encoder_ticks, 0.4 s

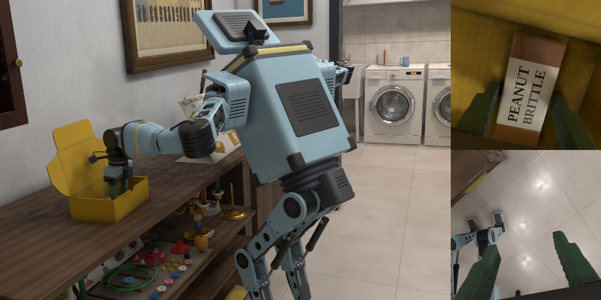R joints 123 82 -75 133 -74 107 -127, 334 -365 990, -7 -3 -100, 0 -100 3, 59. L joints 133 134 -109 119 -104 82 -161, 176 621 820, 9 5 -99, 54 -84 0, 57. Torso joints 377. Base. Camera -1193 1302 1344, 74 -63 -25, -66 -75 -5
3451,2981,1190,3560,1202,3263,602,59,3565,3575,812,3401,859,2982,218,57,377,0,0,2048

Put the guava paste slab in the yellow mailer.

3451,2981,1190,3559,1202,3263,601,59,3547,3569,926,3424,921,3066,227,57,377,0,0,2048
